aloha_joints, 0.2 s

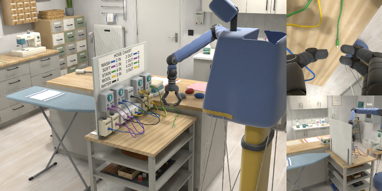R joints 98 58 -124 112 -59 1 -61, 631 -369 159, -6 13 -99, -93 -38 0, 26, tips 0 -25 158, 15 24 160, -15 24 160. Torso joints 884. Base. Camera -577 1976 1134, 50 -80 -32, -85 -52 -2
[1.711, 1.006, -2.166, 1.952, -1.036, 0.017, -1.061, 0.17, 0.000, -0.025, 0.158, 0.015, 0.024, 0.160, -0.015, 0.024, 0.160, 0.884, 0.000, 0.000, 0.000]

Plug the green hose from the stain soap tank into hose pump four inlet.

[1.635, 0.985, -2.175, 1.947, -0.981, -0.034, -1.109, 0.17, 0.000, -0.026, 0.159, 0.015, 0.024, 0.160, -0.015, 0.024, 0.160, 0.884, 0.000, 0.000, 0.000]
